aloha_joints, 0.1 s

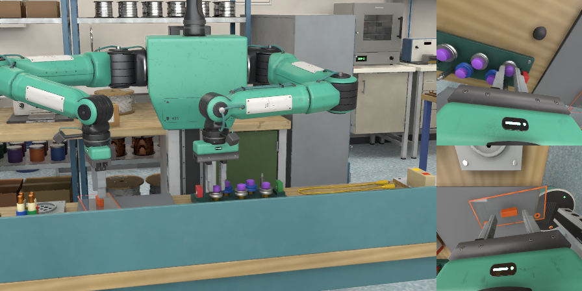R joints 93 60 -103 113 -92 80 -50, 526 -308 54, -1 0 -100, -97 -23 1, 58. L joints 84 18 -91 97 83 -88 88, 548 -6 56, 0 1 -100, 15 -99 -1, 21. Torso joints 643. Base. Camera 1965 -222 500, -96 15 -23, 15 99 0
[1.464, 0.311, -1.584, 1.695, 1.455, -1.542, 1.538, 0.19, 1.630, 1.044, -1.801, 1.971, -1.612, 1.396, -0.879, 0.53, 0.643, 0.000, 0.000, 0.000]

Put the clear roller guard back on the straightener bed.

[1.467, 0.313, -1.580, 1.697, 1.459, -1.545, 1.538, 0.00, 1.630, 1.044, -1.801, 1.972, -1.613, 1.396, -0.878, 0.53, 0.643, 0.000, 0.000, 0.000]
